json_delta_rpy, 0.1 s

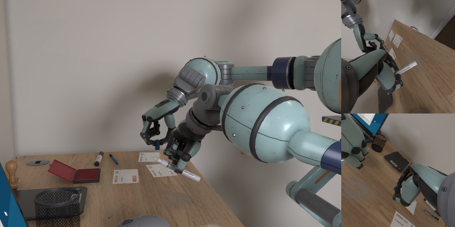R 583 -169 115, 7 2 -100, 96 26 7, 2, tips 18 34 106, 19 57 108, 6 45 63, -10 42 56. L 566 -10 92, 46 1 -89, 3 100 3, 2, tips 18 -34 106, 19 -57 108, 6 -45 63, -10 -43 56. Camera 703 724 340, -17 -97 -15, -98 18 0

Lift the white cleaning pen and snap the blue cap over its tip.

{"right": {"position": {"x": 1.5, "y": 8.0, "z": 15.3}, "grip": 0.00}, "left": {"position": {"x": 3.9, "y": 0.3, "z": 6.6}, "rotation": {"roll": 0.4, "pitch": -4.1, "yaw": -0.5}, "grip": 0.00}}
